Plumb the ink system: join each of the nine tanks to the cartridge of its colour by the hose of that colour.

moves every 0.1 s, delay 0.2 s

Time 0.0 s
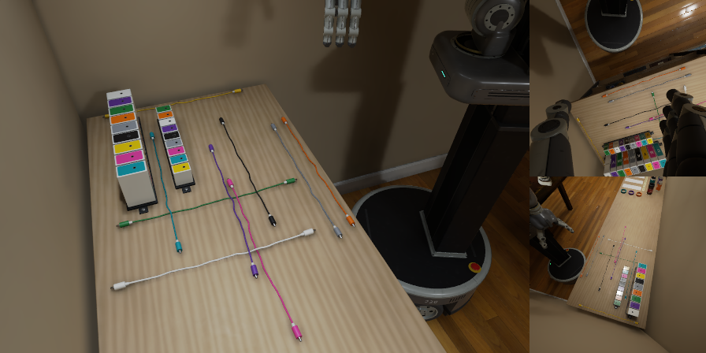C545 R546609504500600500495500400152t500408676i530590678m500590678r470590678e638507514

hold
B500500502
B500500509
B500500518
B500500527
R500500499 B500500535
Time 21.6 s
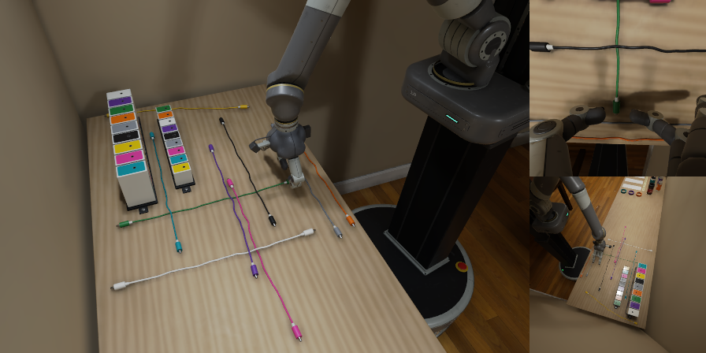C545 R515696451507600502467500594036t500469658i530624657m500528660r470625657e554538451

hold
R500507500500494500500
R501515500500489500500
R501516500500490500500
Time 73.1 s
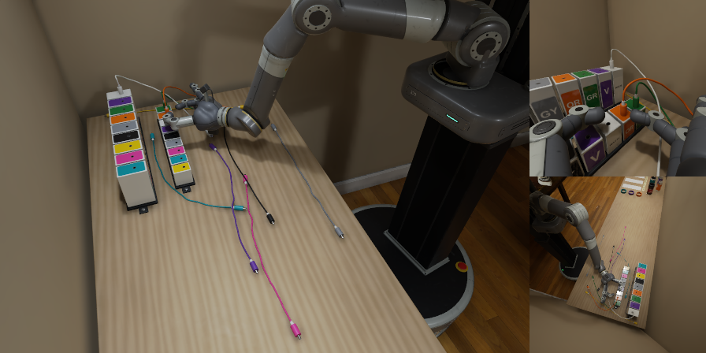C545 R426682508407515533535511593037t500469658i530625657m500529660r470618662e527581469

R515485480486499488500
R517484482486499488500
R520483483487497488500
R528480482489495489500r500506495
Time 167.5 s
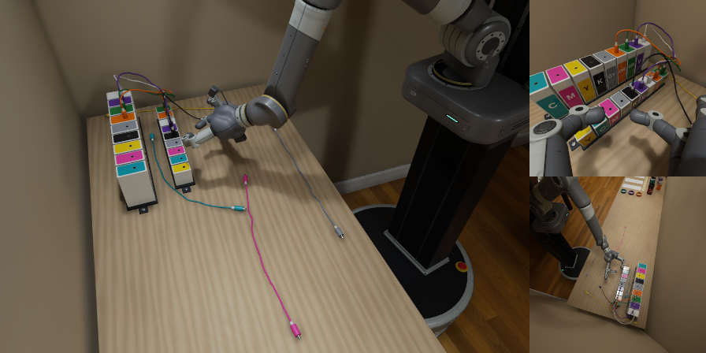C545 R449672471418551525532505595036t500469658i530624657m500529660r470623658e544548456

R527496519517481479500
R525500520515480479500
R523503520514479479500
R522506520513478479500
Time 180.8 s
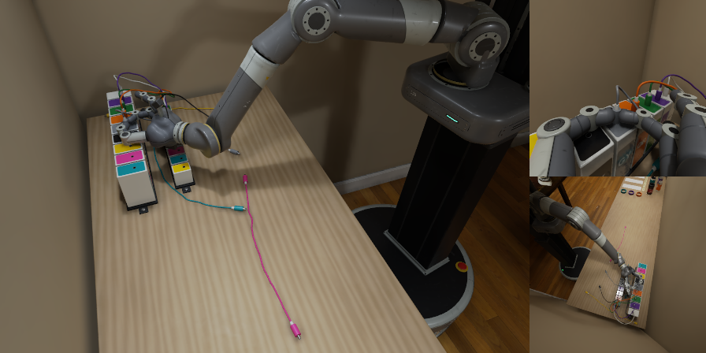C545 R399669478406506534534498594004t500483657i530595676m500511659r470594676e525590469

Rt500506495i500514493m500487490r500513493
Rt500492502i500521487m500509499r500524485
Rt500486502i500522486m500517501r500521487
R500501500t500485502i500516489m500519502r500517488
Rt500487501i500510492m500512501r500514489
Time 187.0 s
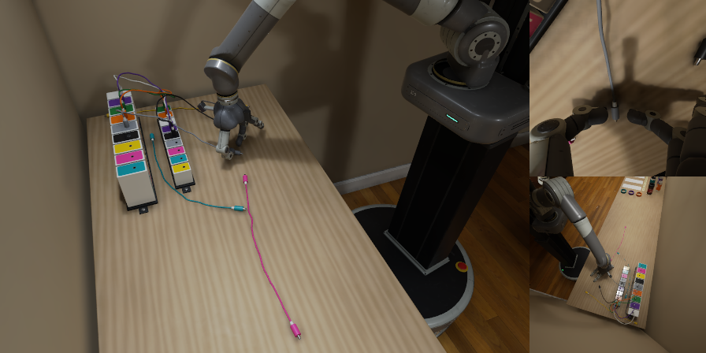C545 R476701484506600497538500592027t500474658i530625657m500524660r470625657e536557473

R500503500t500504499m500495500
Rt500504500m500495500
Rm500496500
Rt500503501m500496501
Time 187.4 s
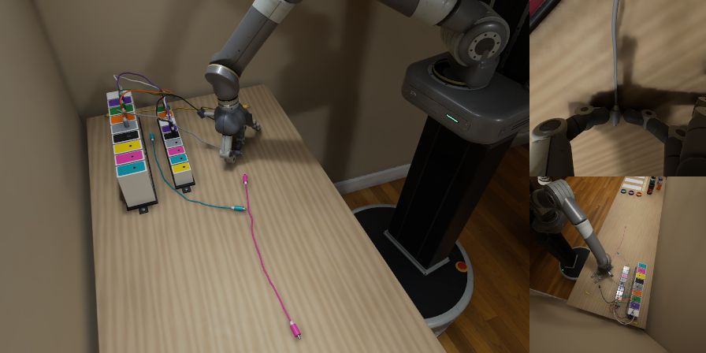C545 R476703483506600498530500595018t500476658i530625657m500518660r470625657e535559474

R501502500t500504500m500496500
Rt500504500m500495500
R501503500t500503498i500499500m500494497r500499501
R501502500t500510494i500496503m500482489r500495504
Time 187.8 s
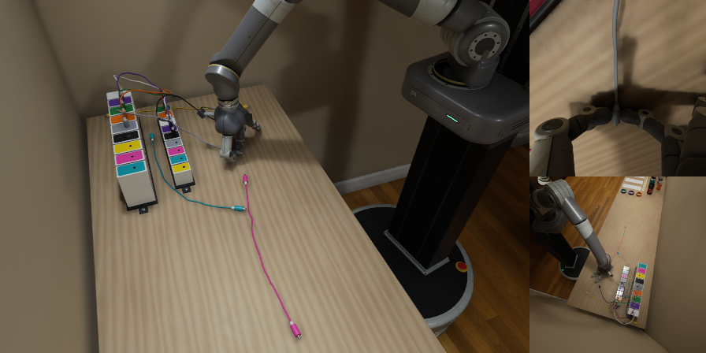C545 R476703483506600498530500595011t500479658i530625657m500514660r470625657e535559474

R501497500t500518488i500493506m500471478r500493506
R501489500t500520487i500492506m500469476r500493506
R500478500t500521487i500492506m500468476r500492506
R500472500t500521488i500492506r500492506
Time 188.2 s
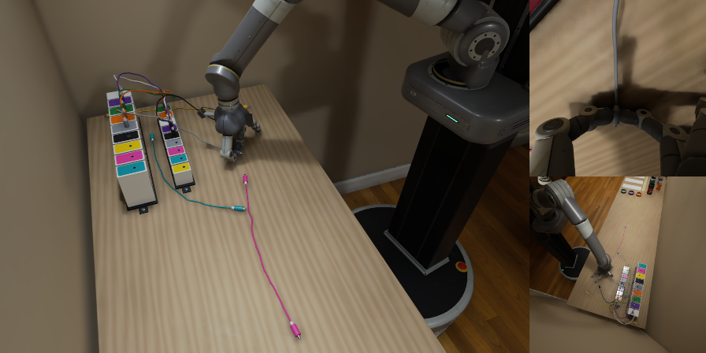C545 R476703483506600498531500595006t500482656i530622659m500511659r470621660e535559474

R500481500i500492505r500492506
R500494500i500492505r500492505
Ri500492505r500492505
Ri500492505
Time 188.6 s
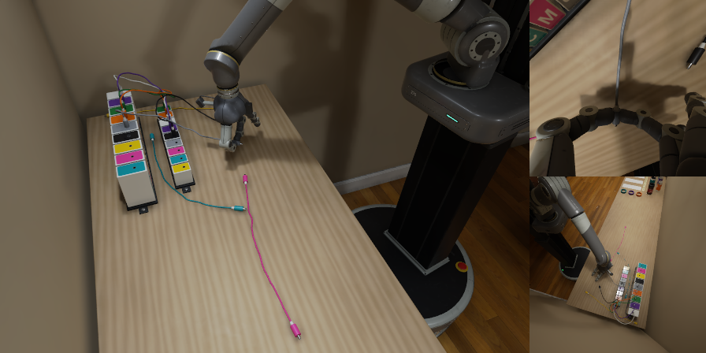C545 R476693483506600498531500595005t500483657i530611667m500511659r470612667e538552473

Ri500492505r500494503
R500497500i500492504
R500487500500501505500r500496502
R501476500501501510500r500496502
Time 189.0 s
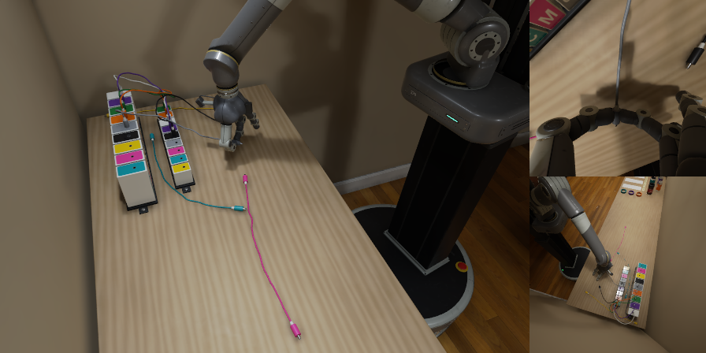C545 R476693483506600498531500595005t500483657i530601673m500511659r470603673e538553473

R501474500501501514500i500498501r500496502
R499479499501502516500
R496483500501502517500
R495484501502502517500i500499500r500498501
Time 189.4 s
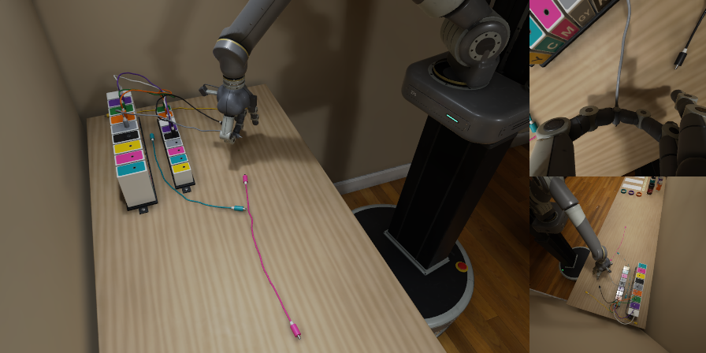C545 R476685483493600498532504595005t500483657i530596676m500511659r470598675e545543473

R495485501502502517500
R493486499501502516500
R491487500502502516500
R489488501502502517500
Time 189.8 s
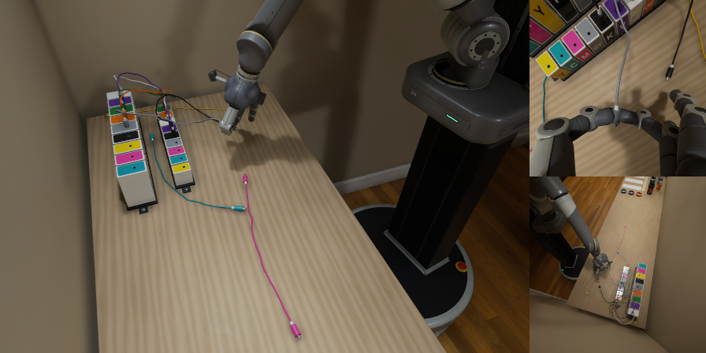C545 R473678483467595501533510594005t500483657i530594676m500511659r470596676e554533475

R486488500503503517500
R483488501503503517500
R479489499503504517500e495505495
R476490501504505517500e491509489
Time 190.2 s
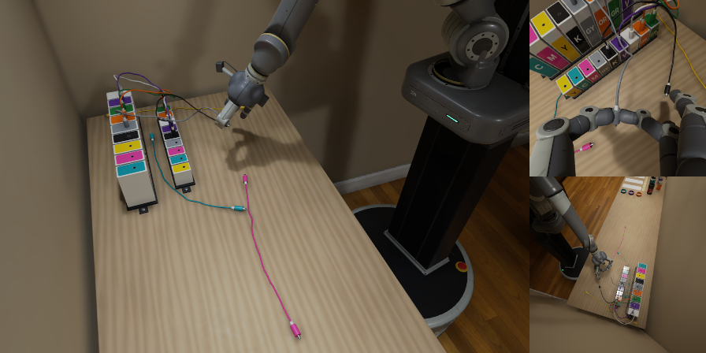C545 R468672484445583506533516593005t500483657i530594676m500511659r470595676e557530478

R475491500505504517500e487512489
R476492501505503516500
R478494500506502516500
R480496500507501516500
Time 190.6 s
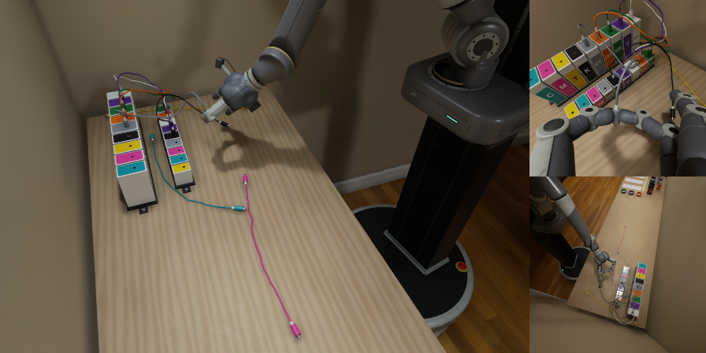C545 R457667484427567513534519592005t500483657i530594676m500511659r470595676e554534476

R482498499508501516500
R483499498508501516500
R482502498509502516500
R482504497510502516500
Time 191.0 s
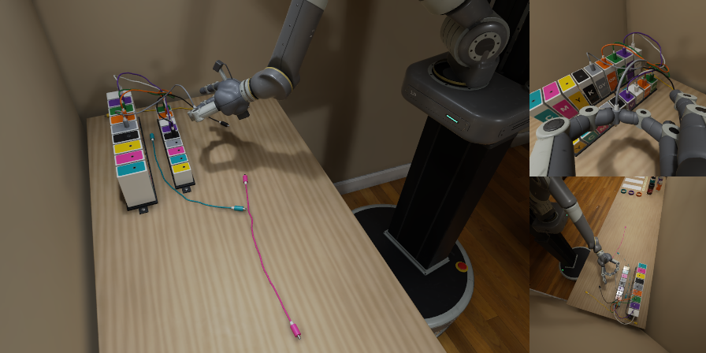C545 R448665484414546521532518593005t500483657i530594676m500511659r470595676e546542472

R482508496510503516500
R483512494510504515500
R482518493511504513500
R482523493512503510500
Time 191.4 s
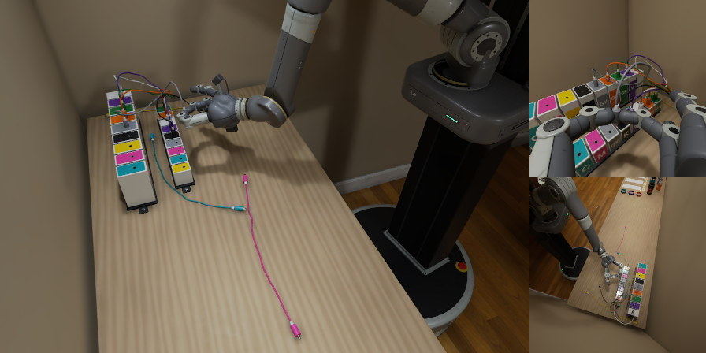C545 R440666483406522528531512594005t500483657i530594676m500511659r470595676e536557466

R488524495509502505500
R494522497505501501500
R497517498
R498513499
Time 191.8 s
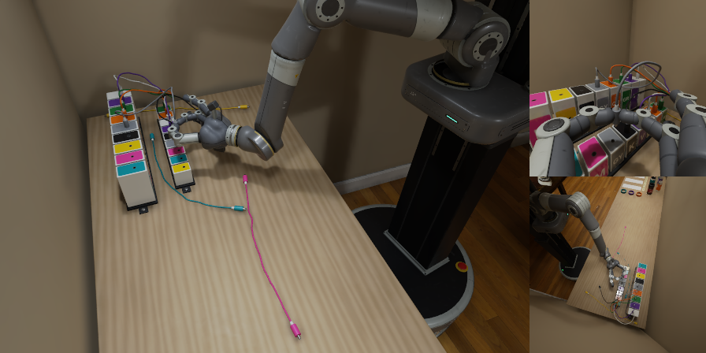C545 R433673480406504534534503594005t500483657i530594676m500511659r470595676e529578459

R499507500
hold
hold
hold
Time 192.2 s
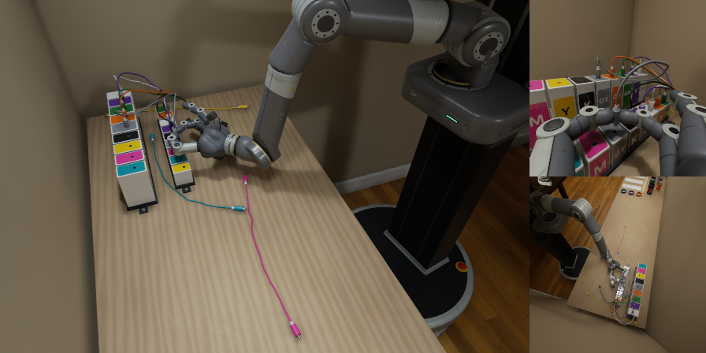C545 R432680480406503534534501594005t500483657i530594676m500511659r470595676e527584458

R499503500500499499500
R499505499
R500506500
R500506500
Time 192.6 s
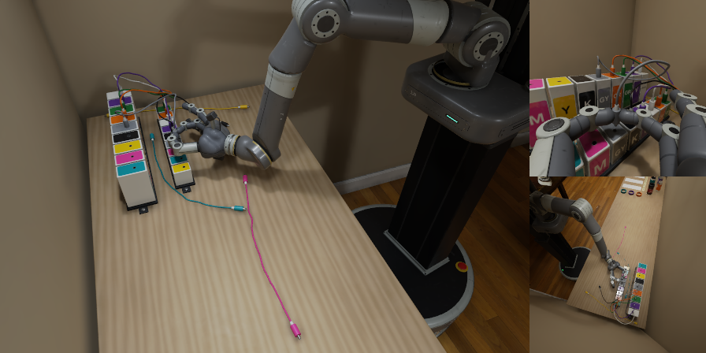C545 R432681480406504534534500594005t500483657i530594676m500511659r470595676e527584458

R500505500
R500505500
R500507500
R501509500
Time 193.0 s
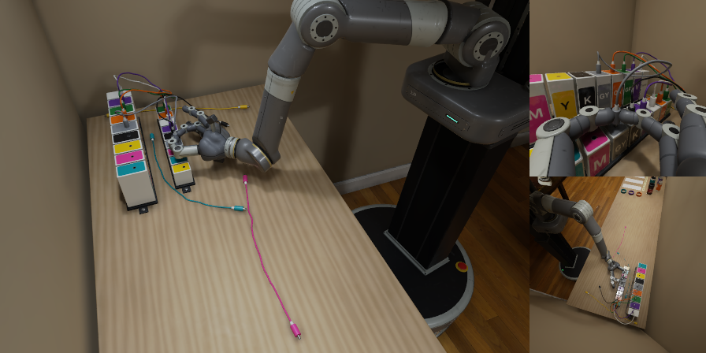C545 R431683480406504534534500594005t500483657i530594676m500511659r470595676e527587458

R501512500499501499500
R501516500m500467474
R501520500t500520487m500468475
R501523500
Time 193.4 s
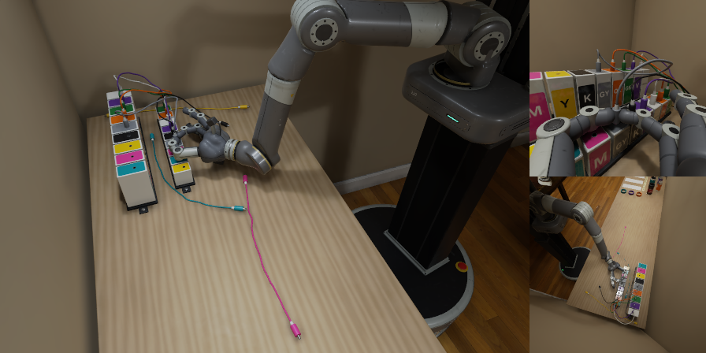C545 R431685480406503534534501594004t500483656i530594676m500511659r470595676e527589458

R501519501
R501518501
R501511501500500498500
R501504501
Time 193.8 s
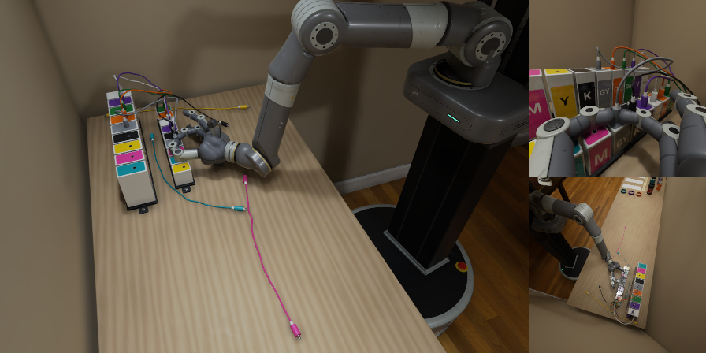C545 R431686479406503534534501594004t500483656i530594676m500511659r470595676e526591458

R501502501
hold
hold
Rt500511494m500482489
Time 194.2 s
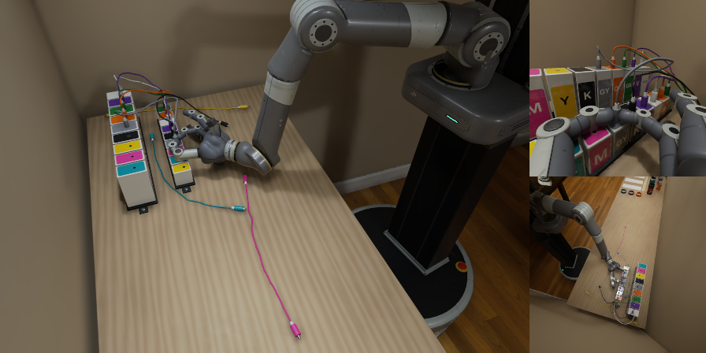C545 R431686479406504534534501594004t500483657i530594676m500511659r470595676e527589458

R501502500t500500499m500499500
Rt500498500m500501500
Rt500497500m500502500
R499501501t500497500m500503500
R499500501t500492500i500509496m500509500r500508496
R500499500t500484501i500519490m500516500r500517490
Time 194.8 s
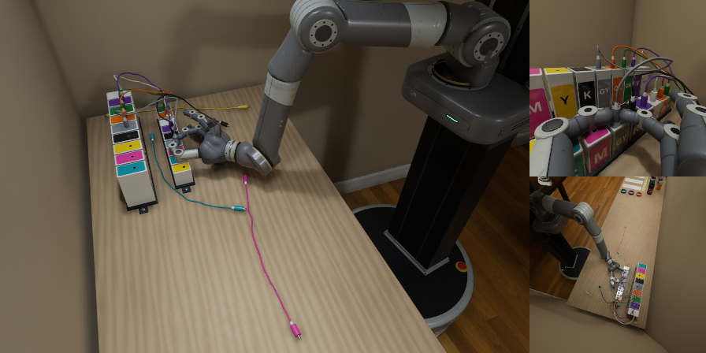C545 R432686479406504534534501594009t500481657i530594676m500513660r470595676e527589458

R501499499t500483501i500520488m500513500r500521487
R508497494t500486501i500516489m500507500r500516489
R515495488498500499500t500497501i500512491r500513490
R518492481494500495500t500504501i500509493r500508493
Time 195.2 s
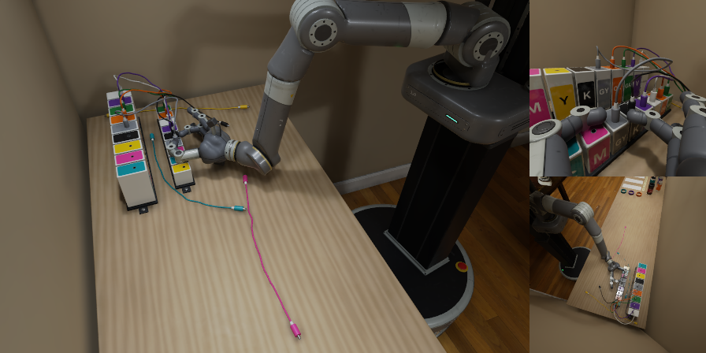C545 R432686480406505534534501594035t500468657i530611668m500526660r470610668e527589458

R517488476490501492500t500506500r500505495
R514487476487501490500r500503498
R513487477486500489500i500501499
R515486480486500488500i500501499
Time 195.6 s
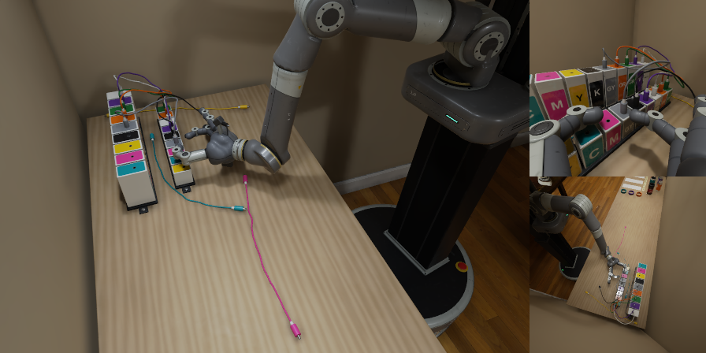C545 R439683472407514533535507594038t500467658i530623658m500528660r470623658e529578456

R517484484486500488500
R519481494487499487500
R520480505489496486500
R522480520492494486500
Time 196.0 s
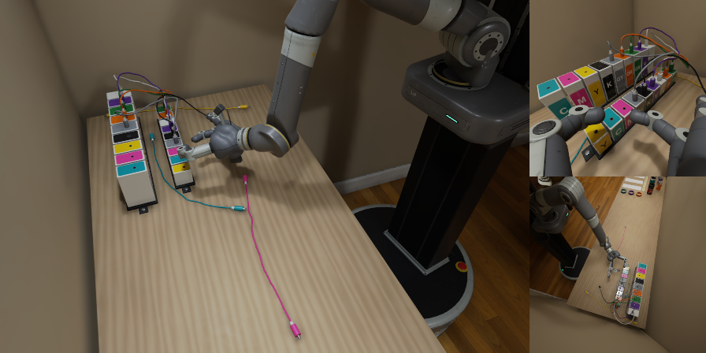C545 R446677463411536529537520591036t500469658i530624657m500528660r470625657e536559459

R522482530495493487500
R518486536495493487500
R513492538494494487500
R508497538493495488500
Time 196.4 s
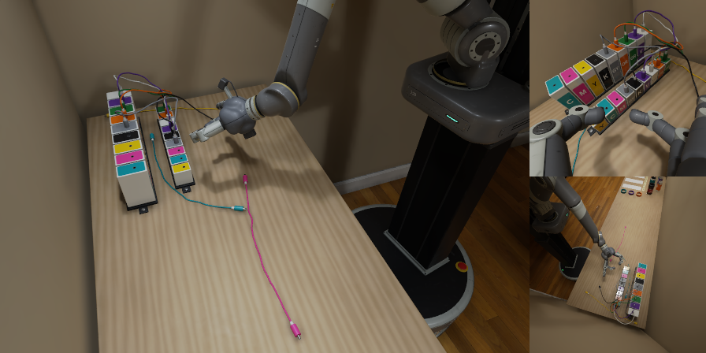C545 R455669469419556517535524591036t500469658i530624657m500528660r470625657e548540472

R505500536491497488500
R503500535491499488500
R503500533491500488500
R502501530492501488500
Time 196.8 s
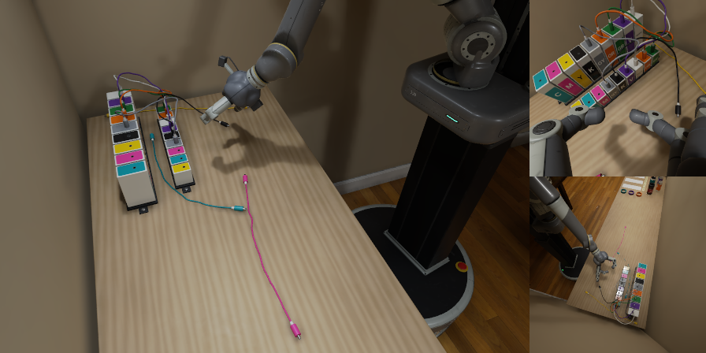C545 R460667484429571505533527590036t500469658i530624657m500528660r470625657e557532489

R502502528493502487500
R501503524494502487500
R501503522495502486500
R501506522497502485500
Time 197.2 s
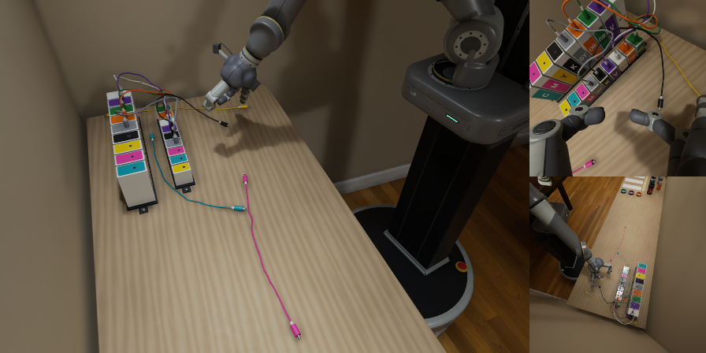C545 R461668498444583497540531586036t500469658i530624657m500528660r470625657e561532502

R501508519498502485500
R501512517498502485500
R500513516499502484500
R500517515500502483500
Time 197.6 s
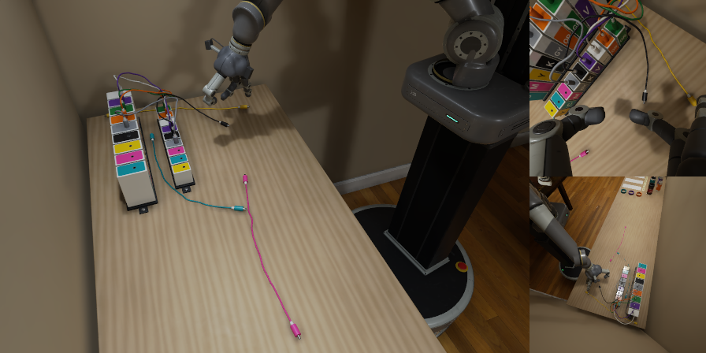C545 R462671507463593494549526583036t500469658i530624657m500528660r470625657e557536502

R500521513501502483500
R500525511501502483500
R500527511501502484500
R500529511501502488500
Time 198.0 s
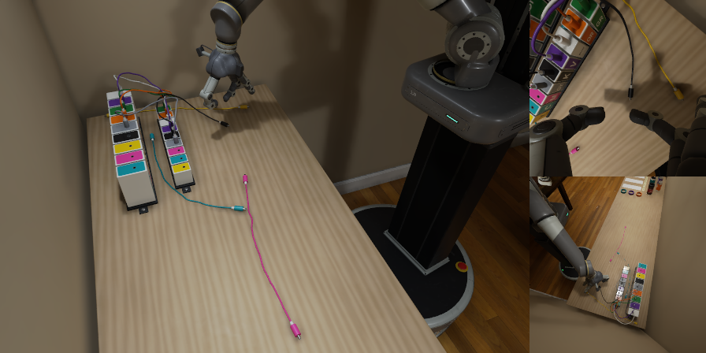C545 R463678514486599494557513581036t500469658i530624657m500528660r470625657e546547500

R501529510501501493500
R501522508
R501514505
R501507503
